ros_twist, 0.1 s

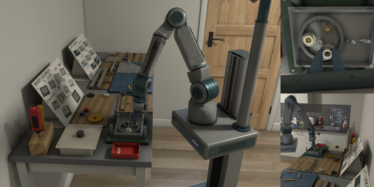R 391 -121 70, 16 -6 -98, -33 -95 0, 19. Base. Camera 823 1069 842, -33 -84 -44, -93 36 1

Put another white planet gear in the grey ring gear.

twist: {linear: {x: -0.002, y: -0.005, z: -0.005}, angular: {x: 0.04, y: 0.09, z: 0.00}}
gripper: {position: 0.000}
cmd_vel: {linear: {x: 0.000, y: 0.000}, angular: {z: 0.00}}
